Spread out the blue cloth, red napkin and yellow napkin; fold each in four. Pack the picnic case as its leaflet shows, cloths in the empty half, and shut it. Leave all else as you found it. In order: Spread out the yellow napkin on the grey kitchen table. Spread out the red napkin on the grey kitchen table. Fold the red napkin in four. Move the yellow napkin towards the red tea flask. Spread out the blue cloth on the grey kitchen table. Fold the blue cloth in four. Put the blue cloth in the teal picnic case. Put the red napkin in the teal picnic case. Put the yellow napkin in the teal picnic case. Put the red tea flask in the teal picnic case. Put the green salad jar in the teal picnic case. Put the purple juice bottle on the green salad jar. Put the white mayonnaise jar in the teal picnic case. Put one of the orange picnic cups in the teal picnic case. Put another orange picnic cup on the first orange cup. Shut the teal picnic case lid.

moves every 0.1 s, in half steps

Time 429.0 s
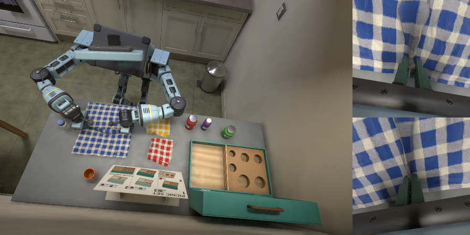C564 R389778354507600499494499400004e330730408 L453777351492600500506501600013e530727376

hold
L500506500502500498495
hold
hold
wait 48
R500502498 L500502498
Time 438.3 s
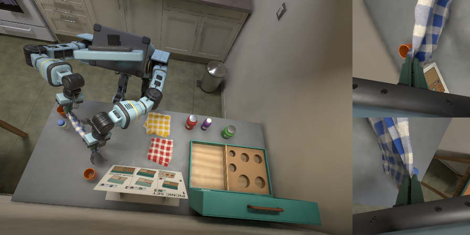C564 R381725354462587467435450443003e339691416 L423724305462587467565550557003e492707374

hold
hold
hold
hold
hold
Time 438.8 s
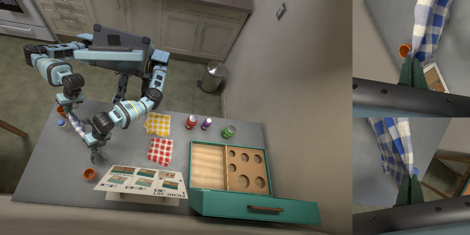C564 R381725354462587467435450443003e340691415 L423724305462586467565550557003e493707374

hold
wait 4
Le503488504
Le503478506
Le503474507
L500500500e504476509
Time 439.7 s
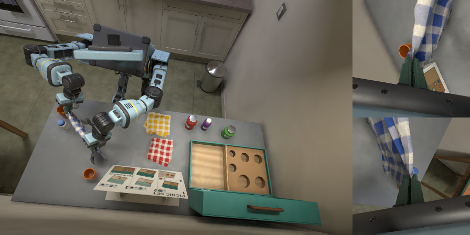C564 R381725354462587467435450443003e340691415 L423724305462587467565550557003e493704376

Le500474508
Le498474509
R500498500 Le500478510
Le497482507
hold
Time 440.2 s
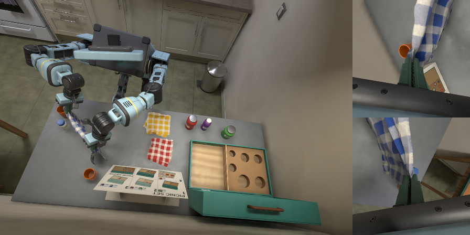C564 R381725354462587467435450443003e340691415 L423724305462586467565550557003e493698378

hold
hold
R502504502 L502504502
R503508504 L505508503
R507514505 L507514505
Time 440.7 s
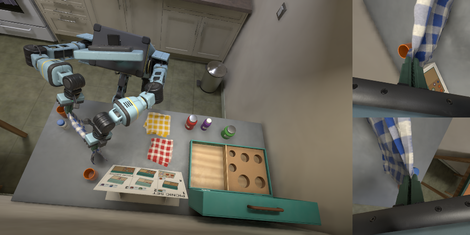C564 R381726354462587467435450443003e340691415 L424725305462586467565550557003e494698378

R510520508 L510520508
R515528513 L515528513
R517534515 L519534517
R522538518 L522538518
R524540520 L522540520
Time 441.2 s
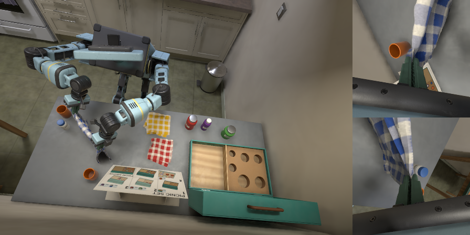C564 R386734358462587467435450443003e339694414 L428733309462586467565550557003e505699377

R524538522 L524538522e545502504
R526538521 L527538523e543502504
R527538523 L527536523e544504506
R527536523 L527538523e542508504
R527536523 L525536524e540506507
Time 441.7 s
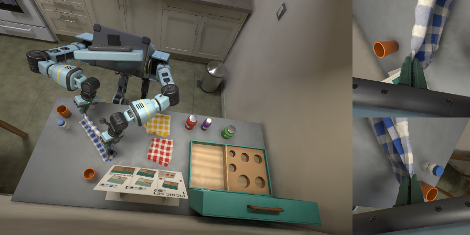C564 R393744364462587467435450443003e342696411 L435743315462586467565550557003e517700379

R527538523 L527536523502502500500
R526538521 L527536523
R526536521 L527538523
R527536523e518506488 L525538526
R527536525e520502490 L527536525
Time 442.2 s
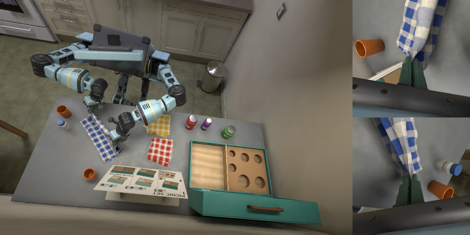C564 R400754370462587467435450443003e346699408 L442753321462587467566550557003e527703380

R527534525e522508488 L527534525e538518509
R529534525 L529534525e542528508
R529532525 L530532527e540528509
R529530523 L527528525e535516512
R517518515 L517518515
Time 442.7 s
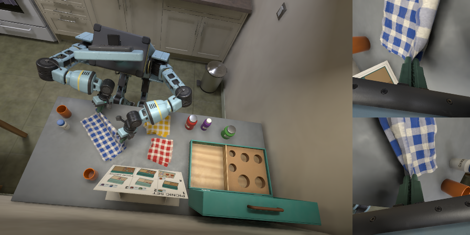C564 R407763377462587468435450443003e352702404 L450762328462587467565550557003e537708383

R507506505 L507506505
R500500500
hold
R500500502 L500502500
R507506507 L505506505
R514514512 L513514514
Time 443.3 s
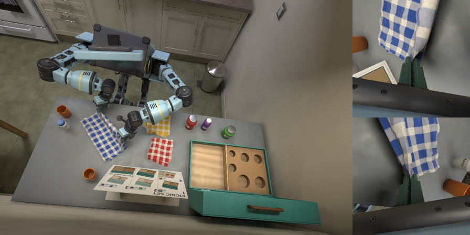C564 R408764377462587468435450443003e353702403 L450763328462587467566550557003e538708383

R522520518 L522520520
R527526523 L527526523
R529528525 L531528525
R529528525 L532528527
R532528527 L530526527
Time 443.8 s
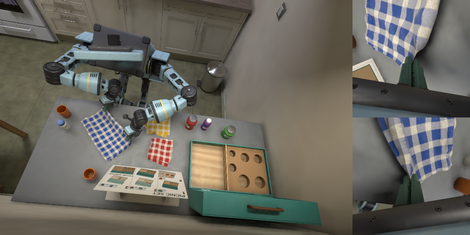C564 R415770383462587468435450443003e361705400 L458769334462587467566550557003e546712387

R529528525 L527526525
R524522522 L524522522
R517516515 L517518515
R510508508 L508510509
hold
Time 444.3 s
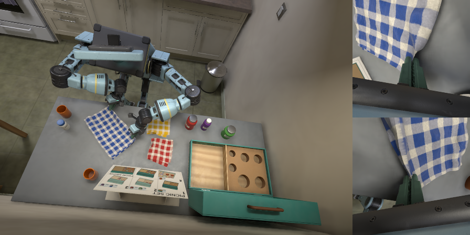C564 R421775388462587468435450443003e367708398 L463774339462587467566550557003e552715391

R500500500
hold
R500500500498500500512 L500500500500500500512
R500500502 L502498502e503494504
R503498504500500500516 L505498503500500500513
R507496505 L507494505
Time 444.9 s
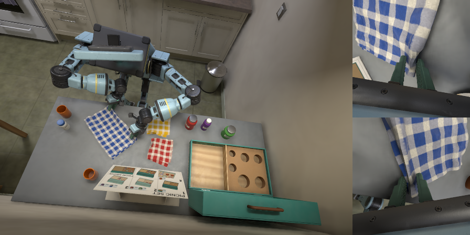C564 R421775389462587467435450443025e368708398 L463774340462587467566550557025e552714391

R510492508500500500507 L510494508500500500507
R514488512502500498500 L512488512502500498500
R517482515505500495508 L517482515505500495508e508498509
R519472517508500490500 L519472517509500492500e507502507
R519462517510500488505 L519462515510500488506e505500503
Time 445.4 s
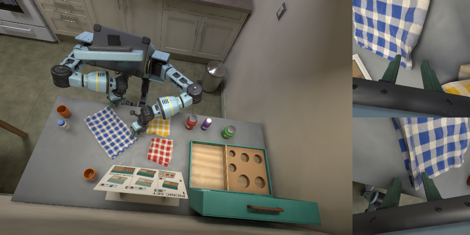C564 R425771392466589470433454442040e369706399 L467770343465589470567546558040e555714394

R515452513513500485500 L514452512513500483500e488490492
R510446508517500483507 L510446508517500481506e477484484
R503442504517500481500 L505442503517500481500e465484476
R500444500517500481500 L500444500517500481503e460486473
R500456500515500483500 L500456498515500483500e461486475
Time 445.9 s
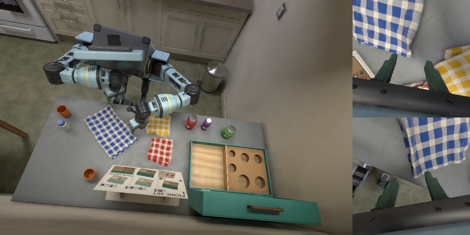C564 R427757394481597483427474437052e361704401 L470756345480597483573526563055e549711389

R500472500512500486500 L500472498512500488500e468482484
R500486500507500493500 L500486500507500493500e482490491
R500496500502500498503 Le493496497
hold
hold
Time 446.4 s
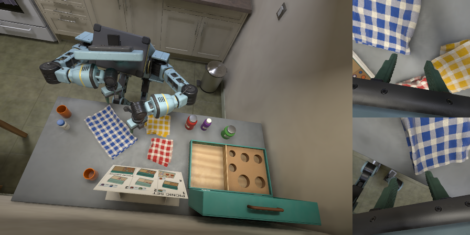C564 R427753394487598488426483435055e357704401 L470752345487598489575517564055e544709387

hold
hold
R499500496500498500500 L500500500500498500500
R497500493500496500500 L500500502502494500500
R491500485502490498500 L499500506502490502500
R486500478501484496500 L498500511503484504500
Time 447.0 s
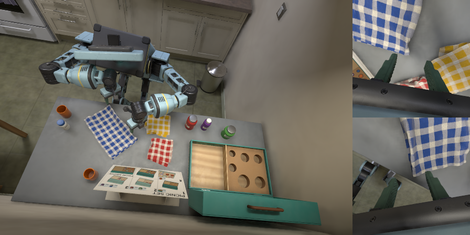C564 R426753392489599488429484431055e356705401 L469752346486598489571517569055e544708387

R482500469501478494500 L499498514505478503500
R477500464499474492500 L497498517507474503500
R474498458498470490500 L497498519509472504500
R473498456500466490500 L497498519509468504500e506514499
R473498456500466492500 L498496521507468505500
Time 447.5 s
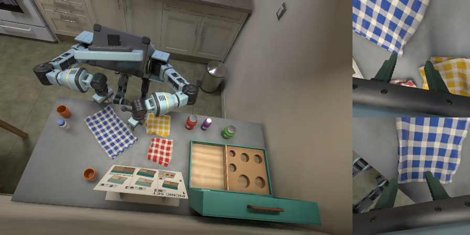C564 R420752381500599486449488415055e346711403 L469751351485599492550514586055e546709388

R473500456500468492500 L496498521509468504500
R473498456498466490500 L494498520509468504500
R473500456498466490500e471518510 L494500520509468504500
R477500455500466490500e477514508 L489500518507468507500
R484502458502468491500e486522503 L485500517505468507500
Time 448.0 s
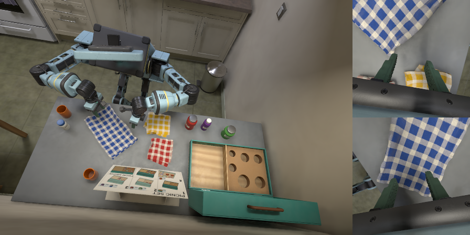C564 R413752369513598488477492403055e338717405 L467751356482598494521510597055e547709388

R490504459502466491500e494522499 L481504516505468507500
R493506461504466491500 L474506515504468509500
R497506462504468491500 L472506515504468509500
R501506461504468491500 L470506514504468509500
R503506461504466491500 L468506514504468509500
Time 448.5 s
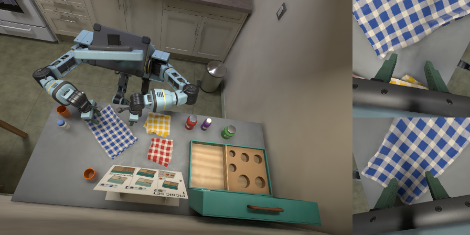C564 R412753359523597498507496400055e339722404 L460752360476597492491506599055e546709388

R503508463506466491500 L468506514504470509500
R501508463506466491500 L468506512504470509500
R501508463504468491500 L468508512502468510500
R503510465504468491500 L467510510502468510500e485490495
R506512468505466493500 L465512507502468510500e482490493
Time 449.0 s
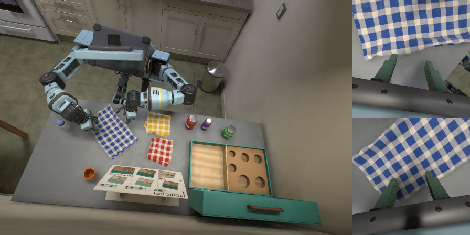C564 R413756349530595512537500407055e347726400 L451755363471595486462502593055e543707386

R509516474505466493500 L459516500501468508500e475488488
R512520479503466493500 L458518496499468506500e466490484
R513522483503468495500 L458520494497468505500
R513522485501470496500 L460522493497470505500
R512520488501476496500 L466518492497476505500
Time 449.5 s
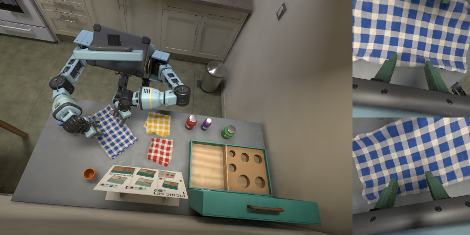C564 R416761344530593523562500422055e360727396 L440760362471593477438500578055e534705382

R509516492502482498500 L474516493496482503500
R507510495502486500500 L481510495498488502500
R504506497500492500500 L489506498498492502500
hold
R500502500 L498502500
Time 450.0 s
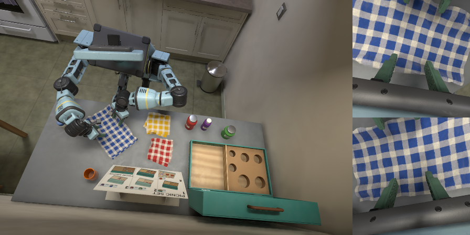C564 R417763343528592527569500427055e366728395 L436762361471592473431500572055e529705380

hold
hold
R500510500500504500500 L504510497500504500500
R498520502500508500500 L506520497500508500500
R496532503500512500500 L505530495500512500500
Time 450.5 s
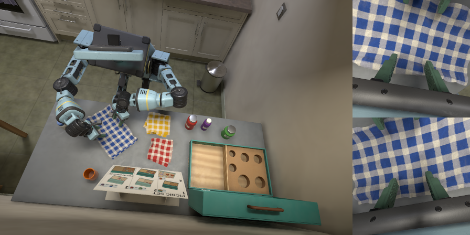C564 R417766343529592526566500425055e365729395 L437765360470592474434500575055e530707380

R498536502500512500500 L505534495500514500500
R498538500500510500500 L505538495500510500500
R500536500 L504538497e499514496
R498534500500502500500 L502534500500502500500
R498526500 L500526500
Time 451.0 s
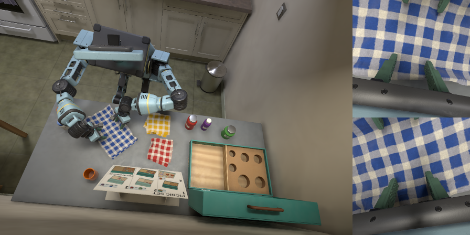C564 R417775343531592524561500421055e361735396 L438774359469592476439500579055e531712379

R500514500 L500514500
hold
hold
hold
R500504500 L500504500
R500506500 L500506500
